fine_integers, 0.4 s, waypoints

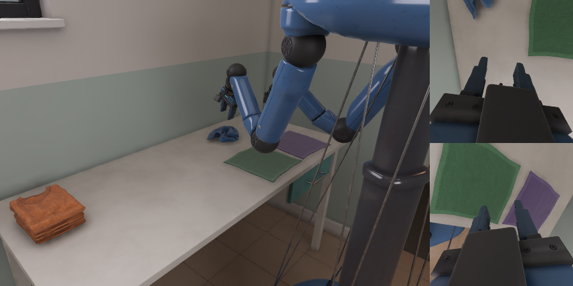R 497 29 1043, 42 -9 -90, 79 -45 42, 44. L 591 194 1043, 45 -5 -89, -87 -23 -43, 47. Base. Camera -636 770 1484, 84 -36 -40, -38 -92 2
49729,2888,104261,23968,14433,4576,4439,59067,19413,104348,-22182,17689,-5733,4668,0,0,0

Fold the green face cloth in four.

45296,4385,98785,26305,13104,4319,4139,57475,19385,98784,-26391,13080,-4770,4268,5,-9,-2
